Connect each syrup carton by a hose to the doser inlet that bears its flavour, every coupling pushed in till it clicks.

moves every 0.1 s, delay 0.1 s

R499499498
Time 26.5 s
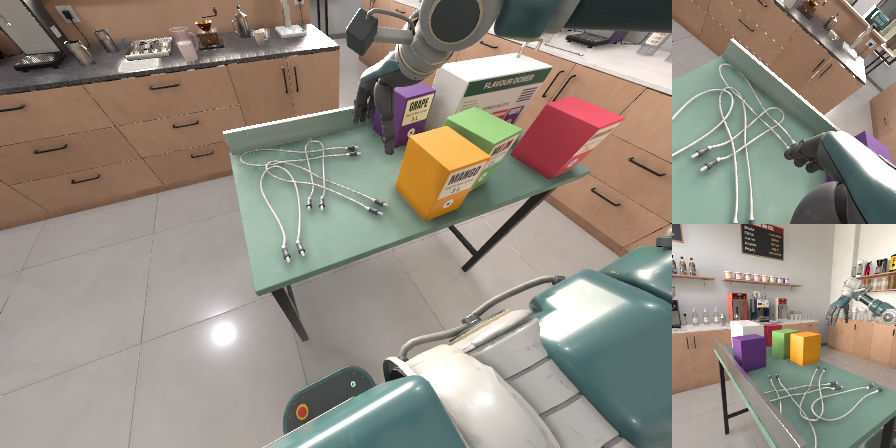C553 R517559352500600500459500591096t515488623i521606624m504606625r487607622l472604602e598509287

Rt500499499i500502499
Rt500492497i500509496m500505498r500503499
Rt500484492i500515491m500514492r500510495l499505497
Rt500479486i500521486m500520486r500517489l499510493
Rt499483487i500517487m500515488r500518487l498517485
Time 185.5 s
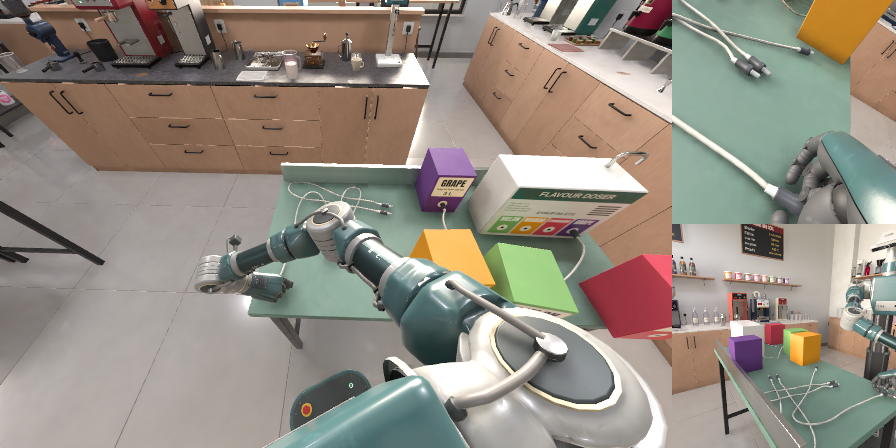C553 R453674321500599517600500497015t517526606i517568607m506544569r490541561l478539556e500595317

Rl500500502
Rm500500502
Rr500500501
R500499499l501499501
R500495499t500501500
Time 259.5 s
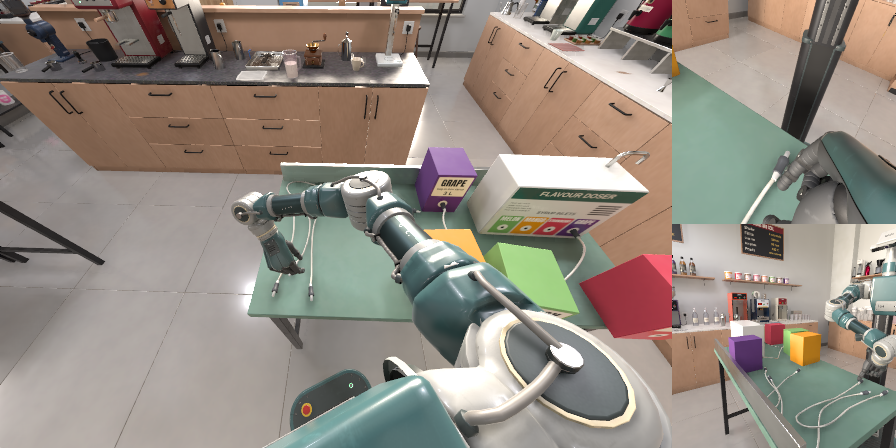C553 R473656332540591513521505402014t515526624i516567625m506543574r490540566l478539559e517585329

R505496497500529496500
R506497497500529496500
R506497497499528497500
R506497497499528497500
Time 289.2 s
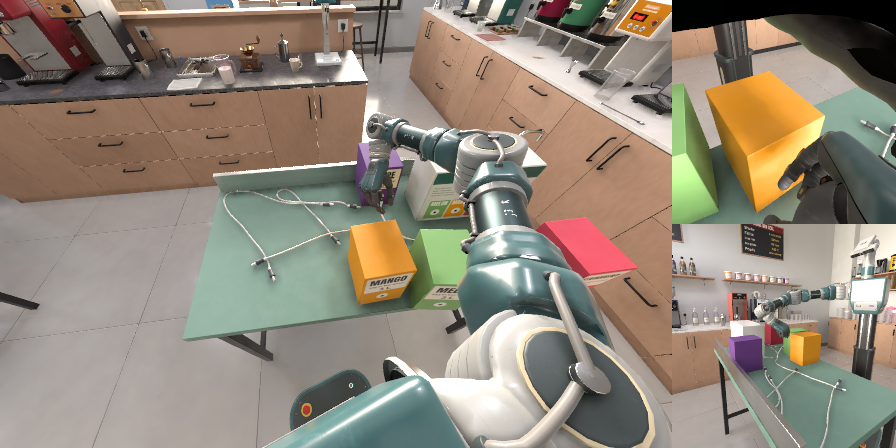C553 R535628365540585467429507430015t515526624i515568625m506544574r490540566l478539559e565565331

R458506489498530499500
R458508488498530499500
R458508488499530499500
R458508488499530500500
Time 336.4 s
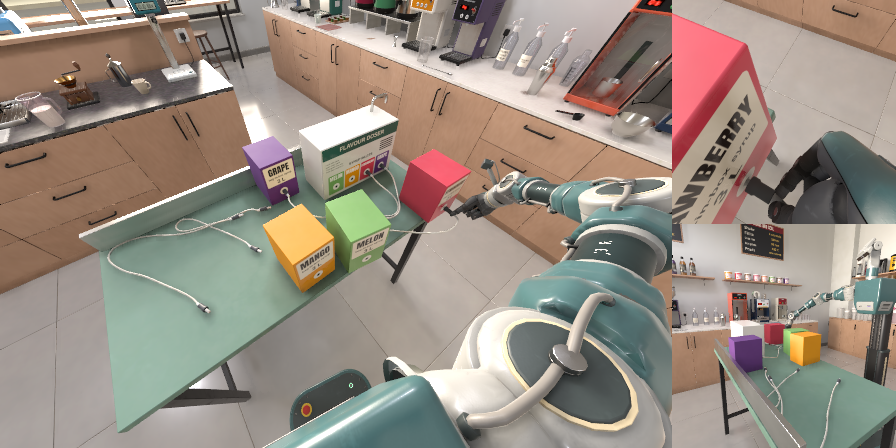C553 R608659385436577501562550561000t515539624i516556625m506545563r490542556l478541551e603564302

R495498501
R477497520
R461496537500500500500
R469496527
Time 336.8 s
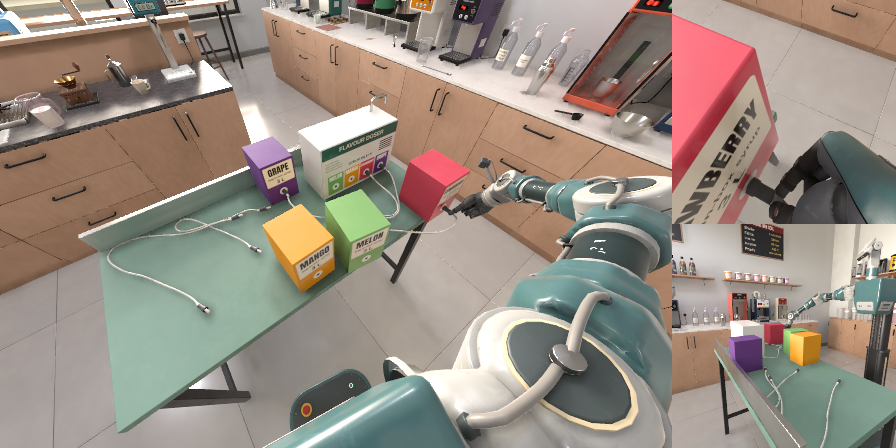C553 R605659389437578500562550560000t514539623i516556625m506545563r490542556l478541551e601565305

R486497507e496501504
R500498494e502498498
R499497496
hold
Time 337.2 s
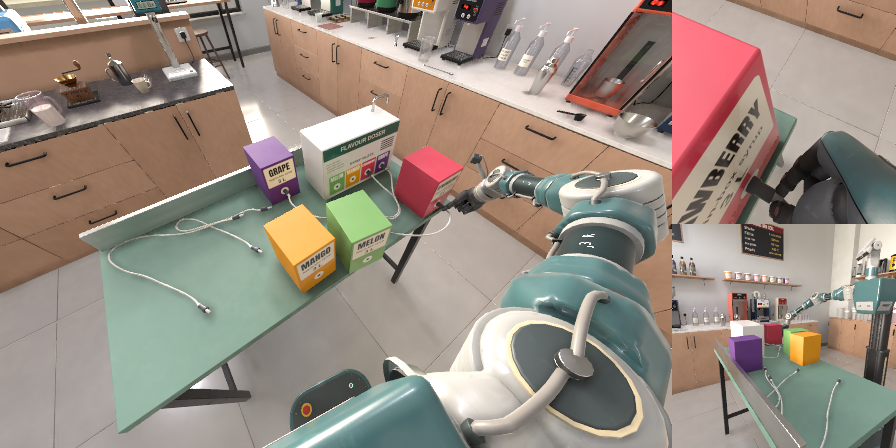C553 R602659391437577501562550560000t514540623i516557626m506545563r490542556l478541551e600565306

hold
hold
R499498497
R501499496
hold
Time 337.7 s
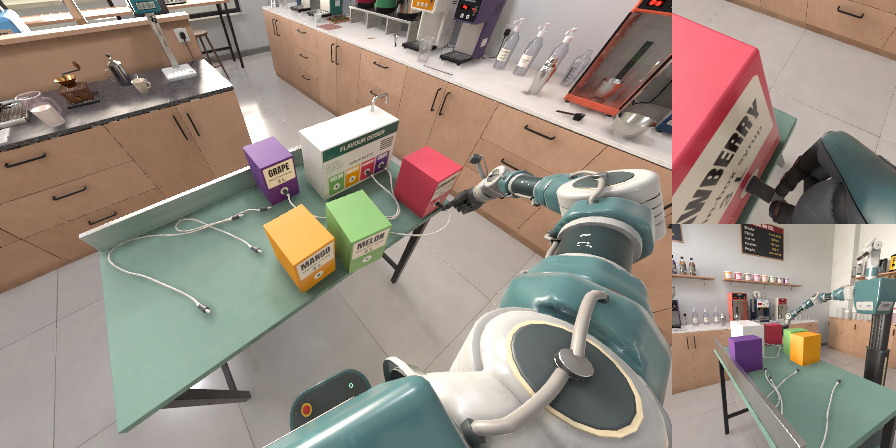C553 R602659392436577501562550560000t515540623i516557626m506545563r490542556l478541551e599565307

R501499496
hold
hold
Rt505535481i508462477m500500501
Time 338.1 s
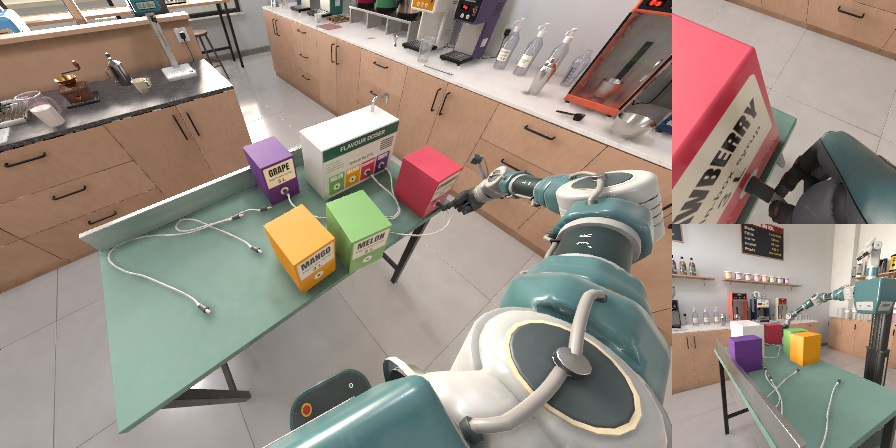C553 R602659392436577501561550561000t515540623i516557626m506545563r490542556l478541551e599565307

Rt503517492i504479490m500499505r500499502l500500502
Rt500495499i500502498m500498508r500498507l501497505
Rt500487501i499510500m500499509r500498509l501498505
Rt499486501i499512500l500499503
R500498497i499511501m500499503r500501503l500500502
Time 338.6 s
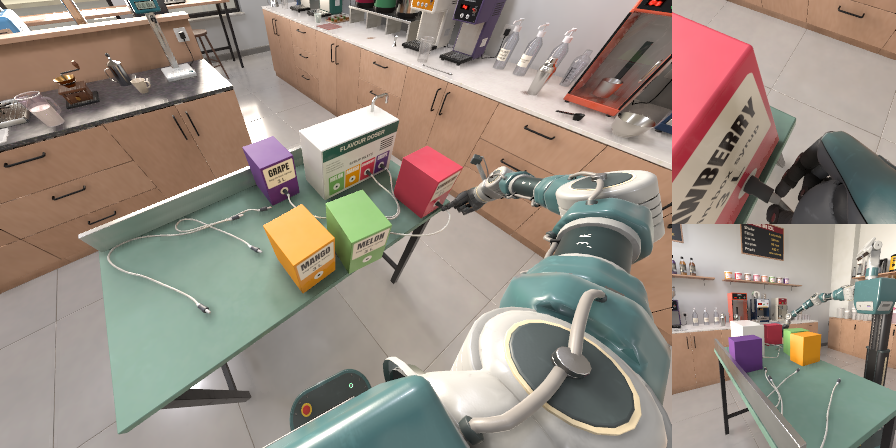C553 R602659391436577501561550561005t515532623i516562625m506544572r490540564l479539556e599566307

Rt500496500i500504500m500500502r500500502l501499502
Rl501499503
Rt500501500i500498500l501500502
hold
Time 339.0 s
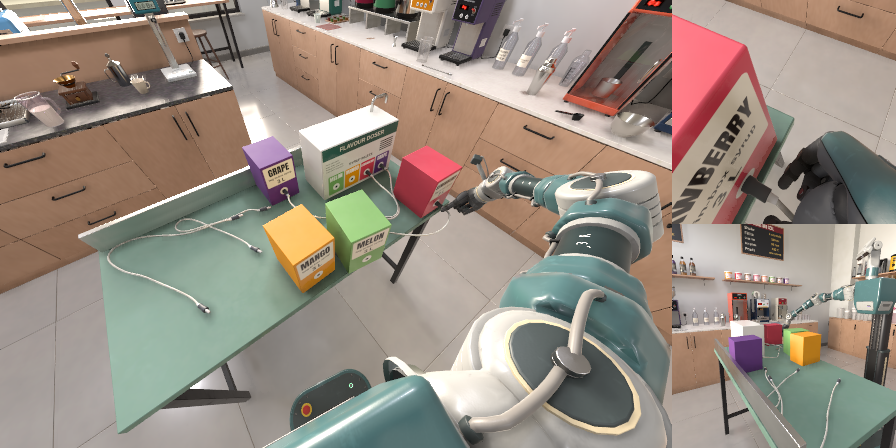C553 R602660392436577501561550561016t515526624i515569625m506544574r490540566l479538559e599566307

hold
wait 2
R501495498
R504491498
R507483498
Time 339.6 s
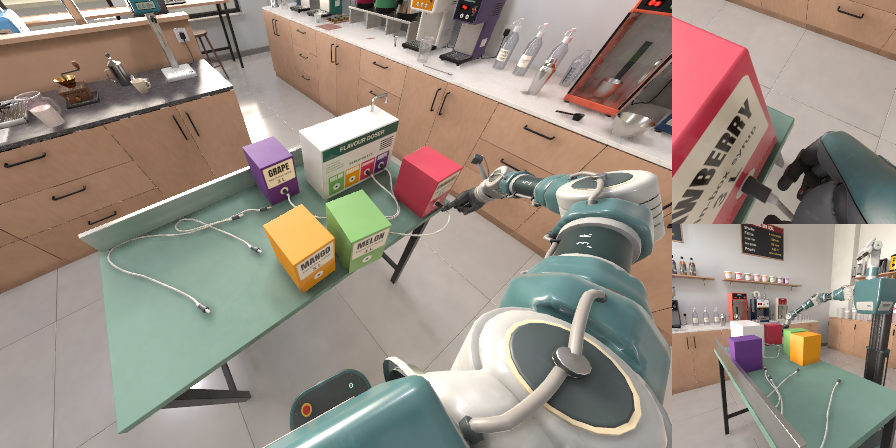C553 R603659392436577501561550561014t515526624i515567625m506544574r490540566l479539559e599566307

R508474498
R507462498
R504452498
R501443498500499500500
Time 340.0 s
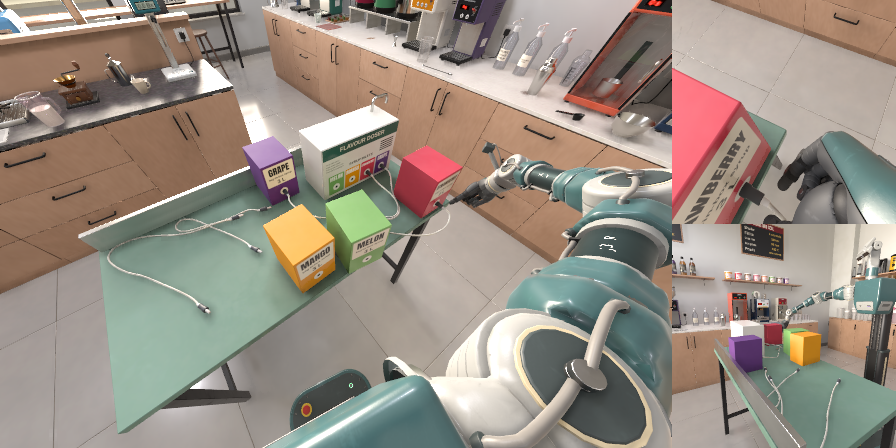C553 R607647391436577501562550561014t515526624i515567625m506544574r490540566l479539559e603562303

R499439498
R499438498
R499438498500500500500
R499441498
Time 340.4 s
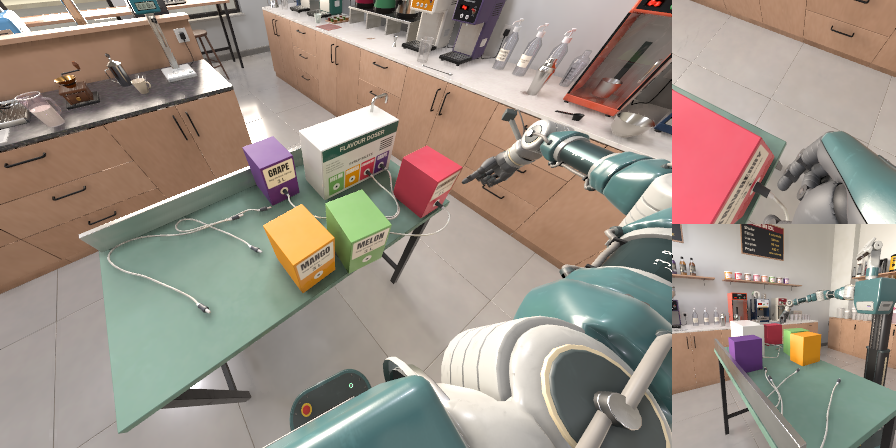C553 R607623392436577501561550561014t515526624i515567625m506544574r490540566l479539559e609557295

R499447498
R498460498500499500500
R498473498
R499486498
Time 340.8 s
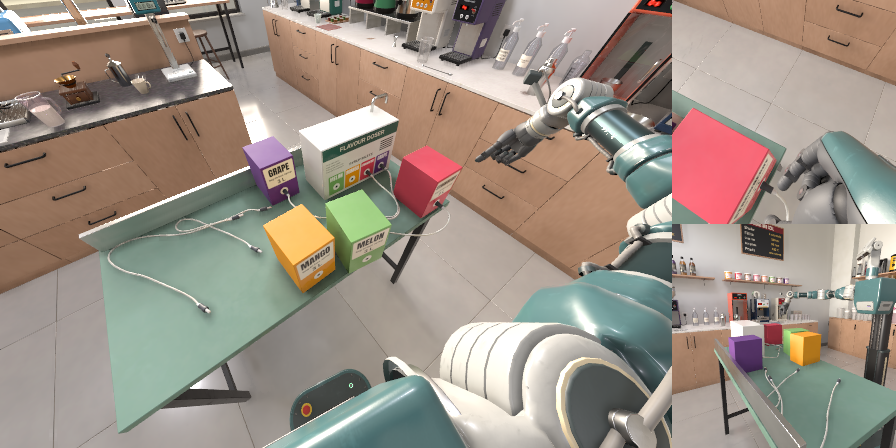C553 R607603392436577501561550561014t515526624i515567625m506544574r490540566l479539559e610555292

hold
hold
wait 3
R499500498
hold
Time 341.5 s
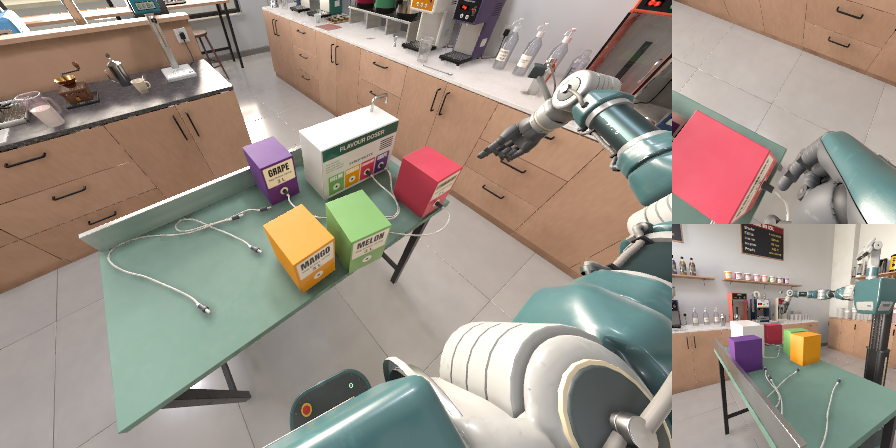C553 R607601392436577500561550561014t515526624i515567625m506544574r490540566l479539559e610555292

R499500498
hold
hold
B500501500
B501506504
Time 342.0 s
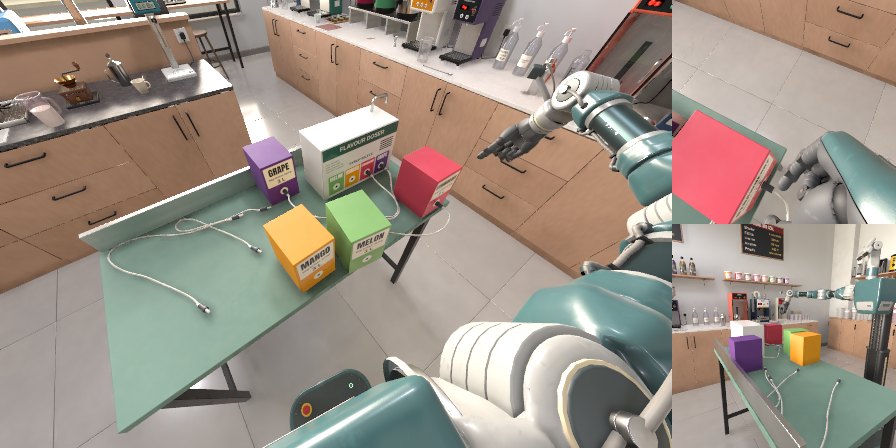C553 R607602392436577500561551561014t515526624i515567625m506544574r490540566l479539559e610555292

B502516512
B503529521
B505541529
B506551536
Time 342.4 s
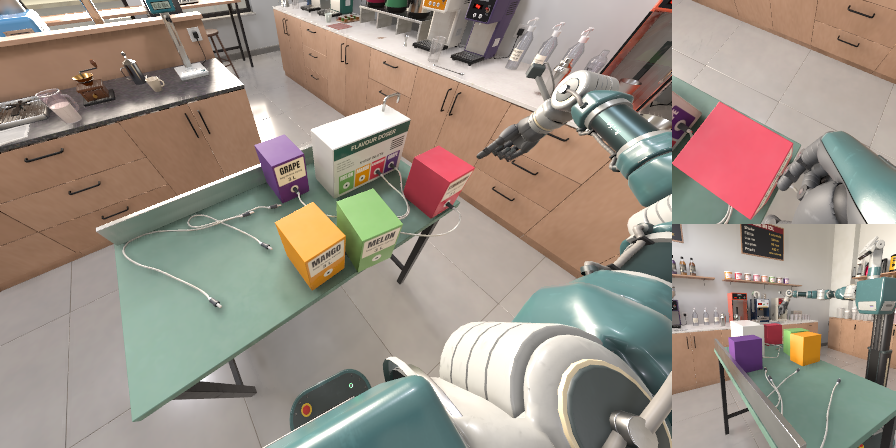C553 R606602391436577500561551561014t515526624i515567625m506544574r490540566l479539559e611555291

B506558542
B506563546
B506567548
B506568549
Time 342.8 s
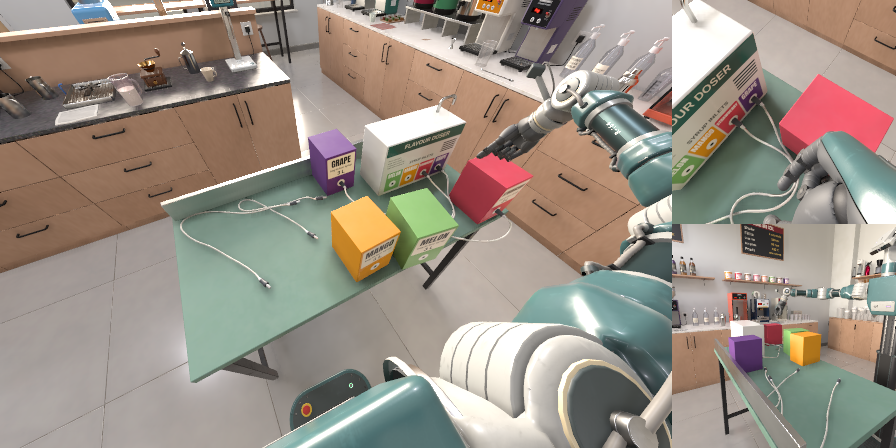C553 R606602391436577500561550561014t515526624i515567625m506544574r490540566l479539559e615555291

B506567549
B506564547
B506559542
B505551537
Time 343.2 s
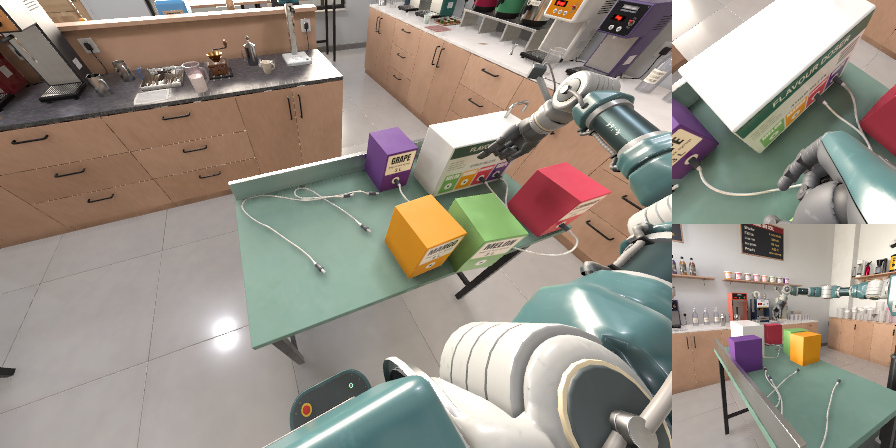C553 R607602391436577500561550561014t515526624i515567625m506544574r490540566l479539559e615555291

B504541531
B503531523
B503520514
B502508506
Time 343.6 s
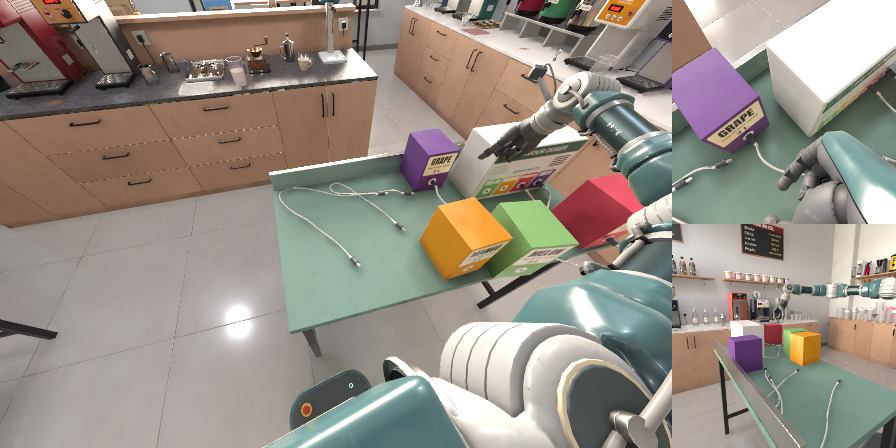C553 R608602392436577500561550561014t515526624i515567625m506544574r490540566l479539559e613555292

hold
hold
hold
hold
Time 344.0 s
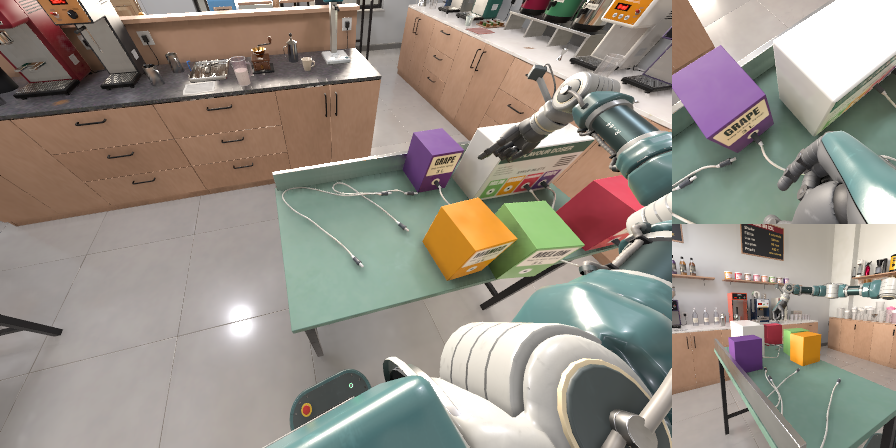C553 R607602392436577500561551561014t515526624i515567625m506544574r490540566l479539559e610555292

hold
hold
hold
hold
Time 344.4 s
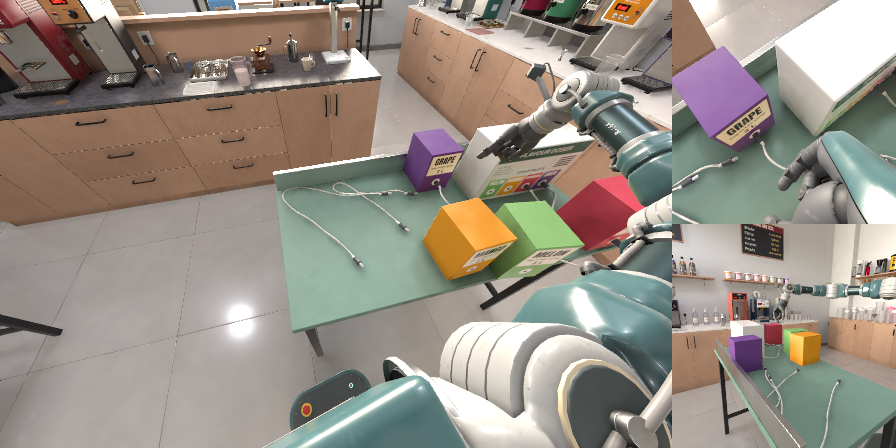C553 R607602392436577500561550561014t515526624i515567625m506544574r490540566l479539559e611555292

hold
hold
R497499497501504500500
R495501495502509499500
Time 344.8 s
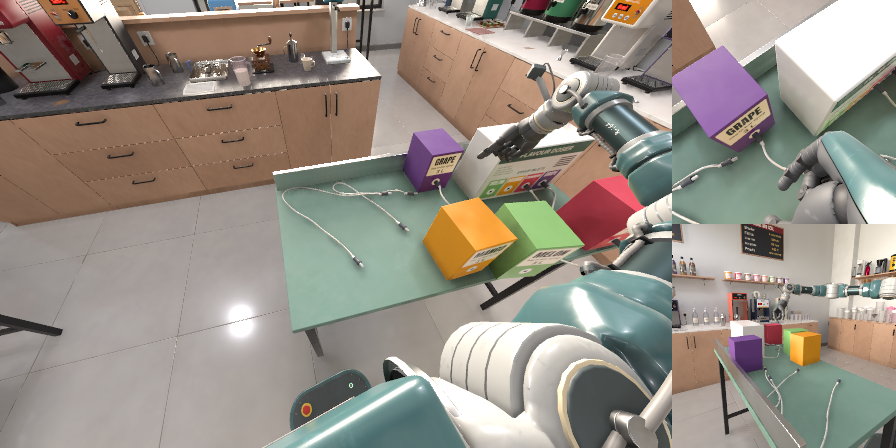C553 R607602392436577501561550561014t515526624i515567625m506544574r490540566l479539559e610555292

R493503493503517499500
R490504492503523498500
R487505491504527498500
R485505491504529497500
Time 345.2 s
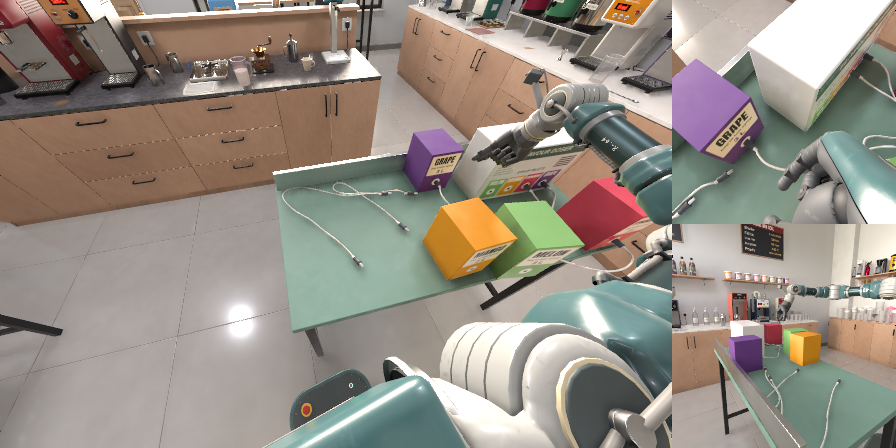C553 R604604390441578520576547545014t515526624i515567625m506544574r490540566l479539559e613557286

R486506491504530497500
R486506492503530497500
R485507493503530497500
R484507493503529496500
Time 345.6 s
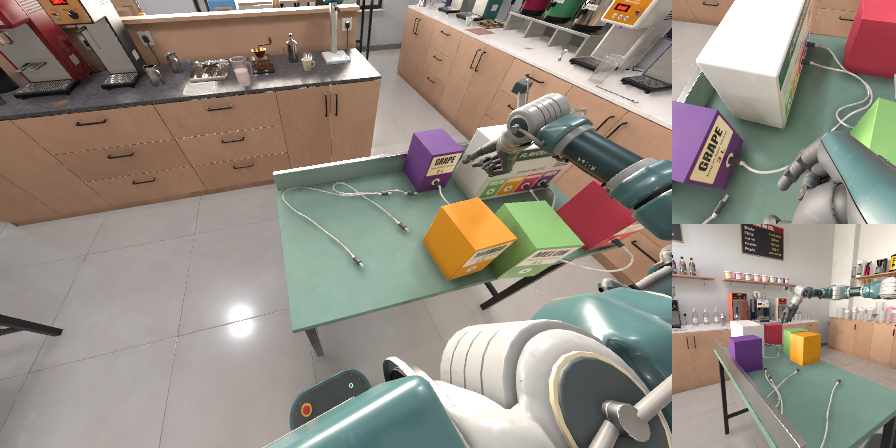C553 R599606388458579546590541511014t515526624i515567625m506544574r490540566l479539559e615558282

R485507493502529495500
R485507493501530495500
R484507494501530496500
R482508494501530496500
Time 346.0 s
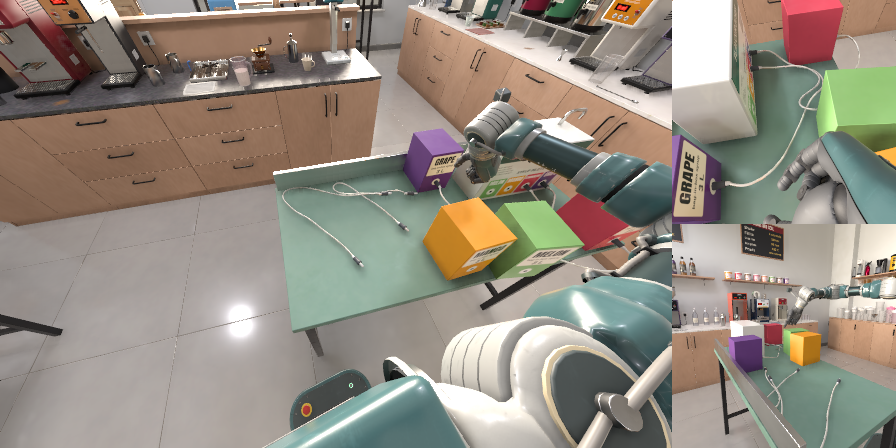C553 R594610387487579560590535474014t515526624i515567625m506544574r490540566l479539559e612556289

R478510492500530496500
R472514489499529496500
R465517486498529496500
R460520484497529496500
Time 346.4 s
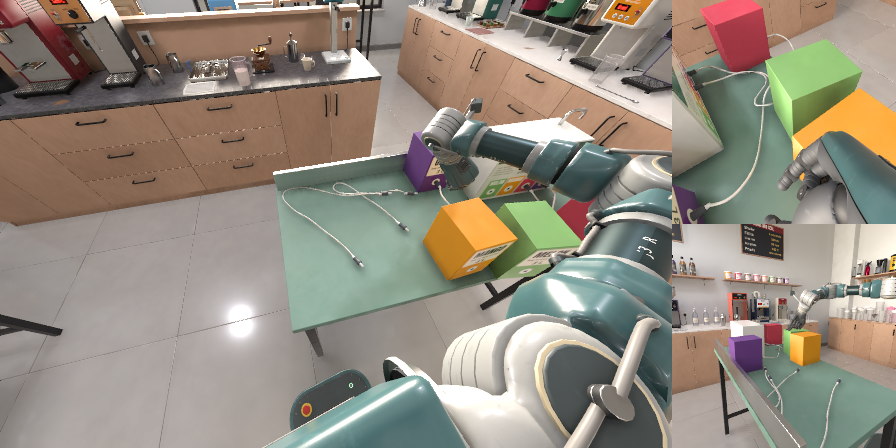C553 R585615383517579559573530439014t515526624i515567625m506544574r490540566l479539559e604556303

R458521484497529497500
R458521485497529498500e459500537
R458521485497529498500e457501533
R458520485497529498500e456505530
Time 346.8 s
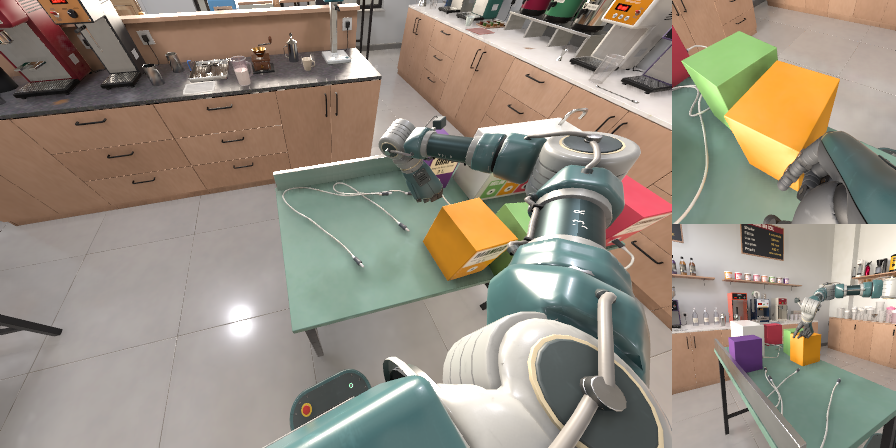C553 R570624377542580543543524413014t515526624i515567625m506544574r490540566l479539559e589557318

R459523483496529499500e458507525
R460521485496529499500e458506521
R460519485496529499500e460511517
R459519485496528500500e465518512
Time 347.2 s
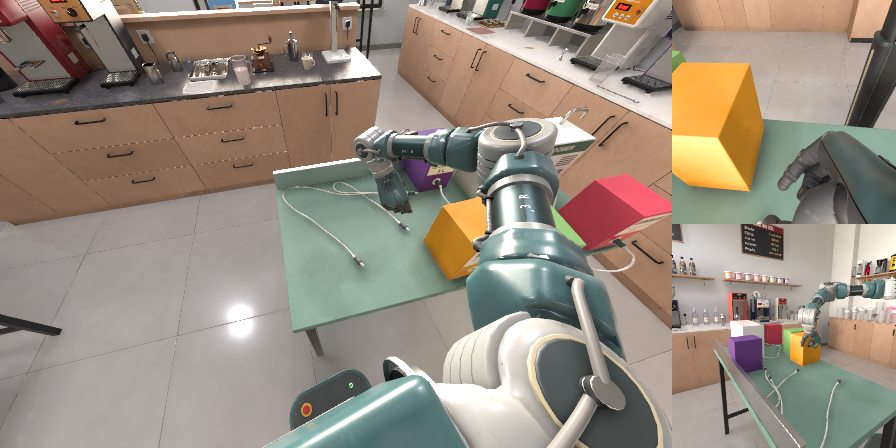C553 R553632370557580518505518402014t515526624i515567625m506544574r490540566l479539559e571559329

R460520484496528500500
R461518484496528500500
R462518484496529501500
R462518484496529501500
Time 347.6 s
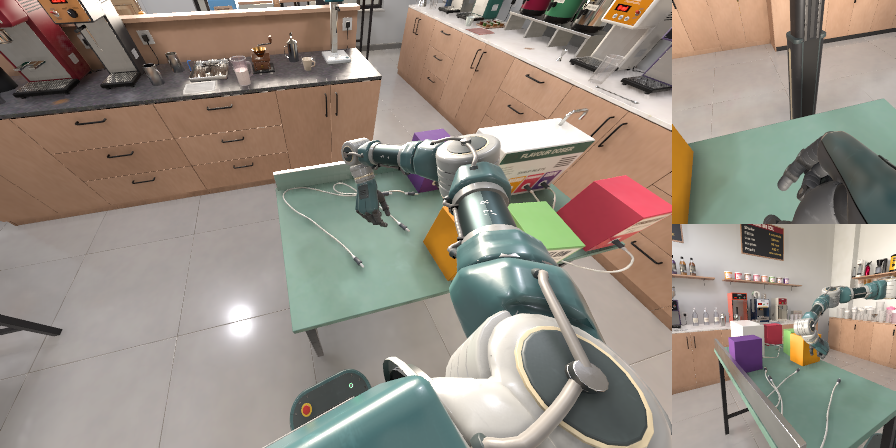C553 R537641363559580489465513407014t515526624i515567625m506544574r490540566l479539559e558567333

R462518484496528501500
R463518485497527502500
R468520487498524502500
R476521488498519502500
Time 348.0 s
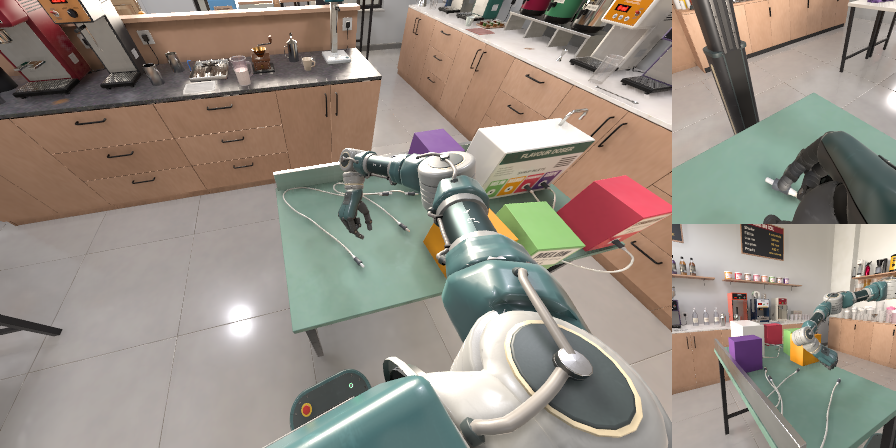C553 R521649356547580463431507428014t515526624i515567625m506544574r490540566l479539559e552576332

R485518491499512501500
R493514495500506501500
R497507497
R499502498
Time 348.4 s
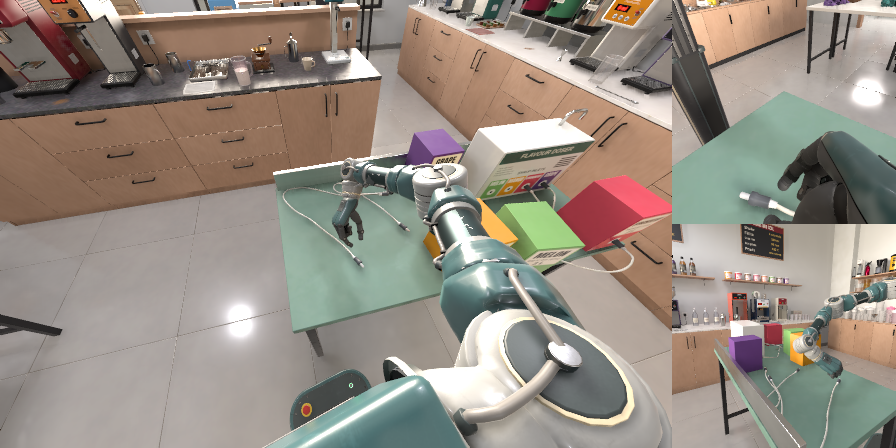C553 R515656353540580455421505439014t515526624i515567625m506544574r490540566l479539559e551581331

R500499499500500500500
R500499499
hold
hold
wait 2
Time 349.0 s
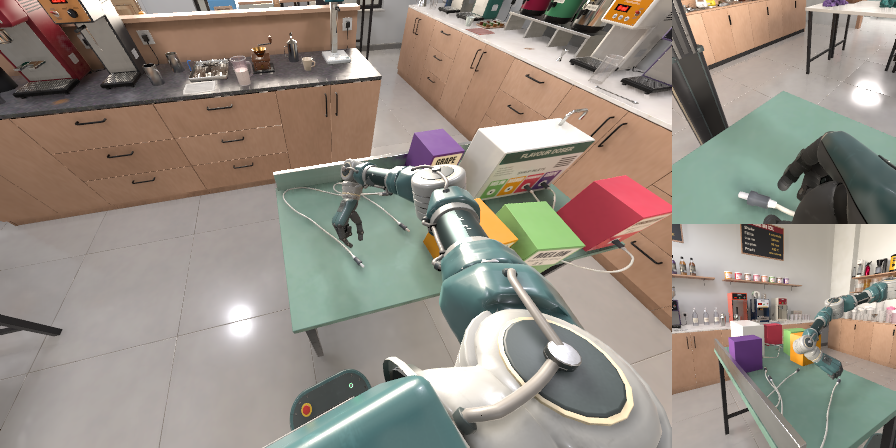C553 R515656353540580454421505439014t515526624i515567625m506544574r490540566l479539559e550582331

R501499499
hold
hold
hold
R500505491t500503500i500498500
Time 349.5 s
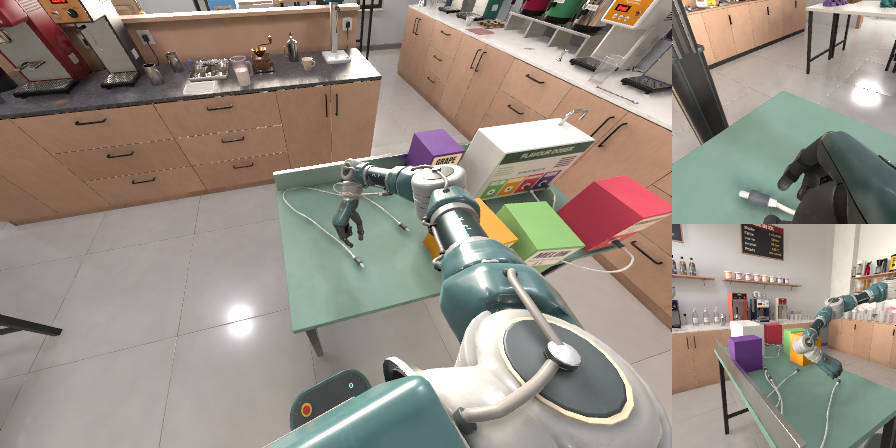C553 R516656353540580454421505439014t515526624i515567625m506544574r490540566l479539559e550582331

R500513484t502514496i502486496m500500498r500501498l500500499
R501521479500499500500t500503499i500497499m499500500r500500499l500500501
R502525479t501514496i502486496m500500498r500500498l500500499
R502523485t499493502i499507502m500500501r500500501l500500501
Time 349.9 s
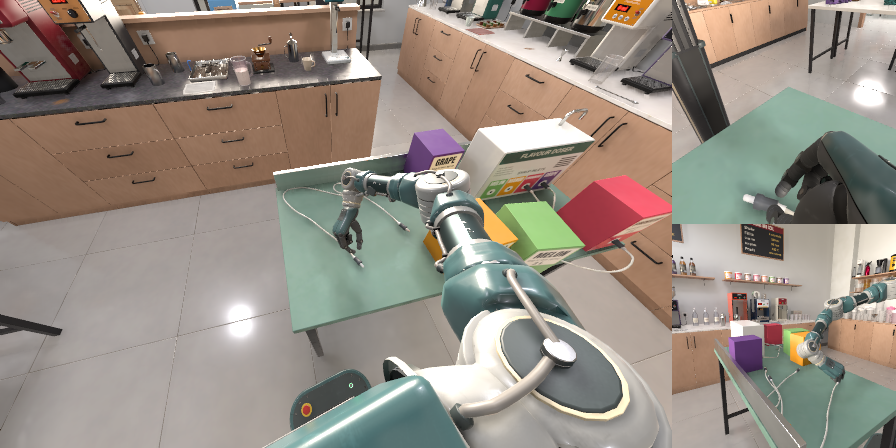C553 R516663348540580455421505438003t516534622i516560623m506544573r490540565l479539559e553584330

R502519492501500500500t500504499i500496499m500500499r500500499l500500499
R500512497t499491503i498509503m500500502r500500501l500500501
R500507498m500500501
Rt500493502i499507502
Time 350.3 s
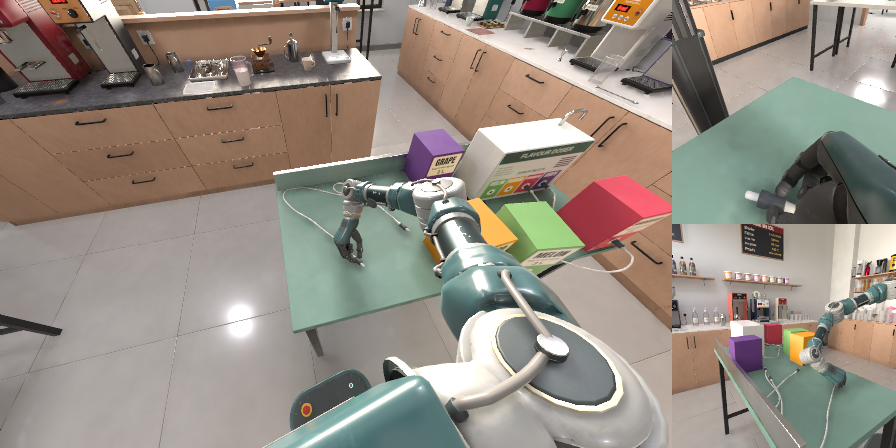C553 R517670345540580455421505438005t515532623i516561625m506544574r490540565l478539559e553588328

Rt500497501
Rt500499500i499504501
Ri499505501
Rt500503499i499502500
R499501498t500502500
R499502498t500504500i500499501
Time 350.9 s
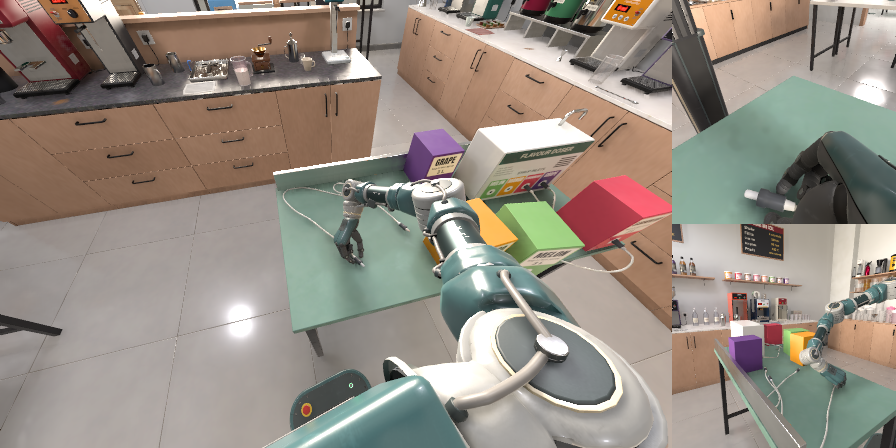C553 R517670345540580455421505438009t515529624i515563625m506544574r490540566l478539560e552588328

Rt500504500i500498501
Rt500505500i500498501
Rt500505500i500495500
R501502499t500501500i500498500
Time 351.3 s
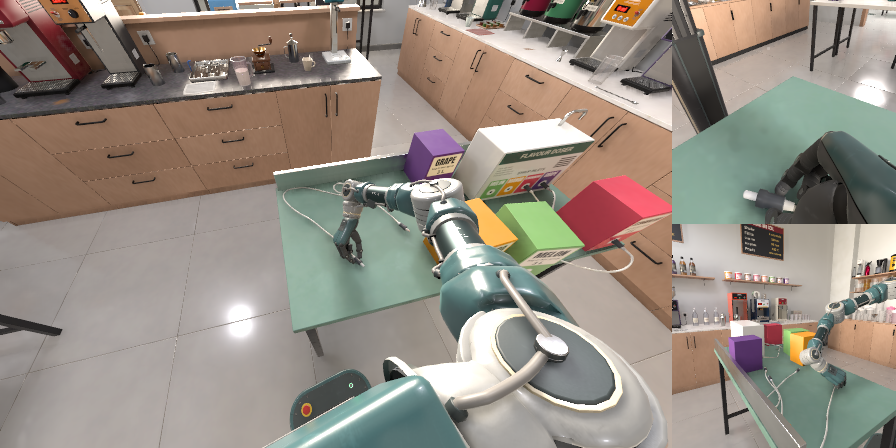C553 R517670345540580455422505438004t515533625i516560626m506544574r490540566l478539560e552588329

Rt501506498i501493498m500500499r500500499l501500499
Rt501512496i502487495m500500497r500500497l501500497
Rt501516495i502485494
Rm500500497r500500497
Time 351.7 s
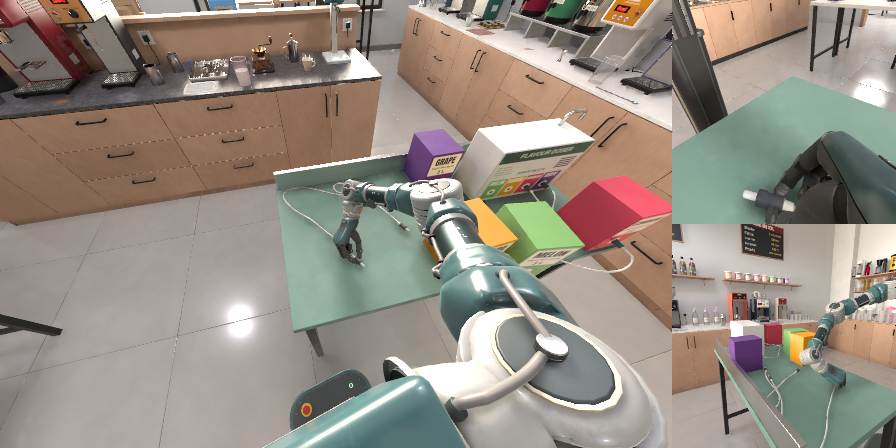C553 R517670346540580455421505438002t516534624i517558625m506544573r490540564l479539558e552589329

Rt501516495i502485495m500500497r500500497l501501497
Rm500500497
Rm500500497r500500497
Ri502485494m500500497r500500497l500500498
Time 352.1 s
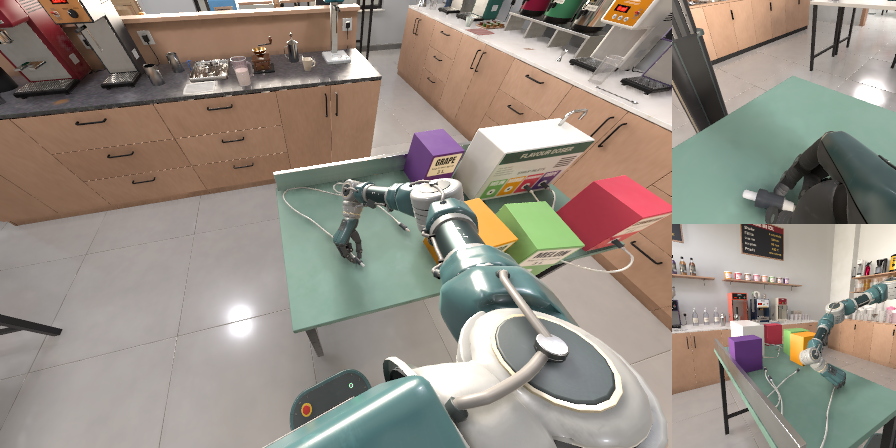C553 R516670346540580455421505438002t516534624i517558625m506544569r490540561l479540555e552588329

R501500498t501519493i502482493m500500497l500500498
R501495497t502529488i504473487m500500497r500501498
R501489497t503530486i505472485m500500497r500501498l500501498
R503482497501497499500t504528488i505474488m500500497
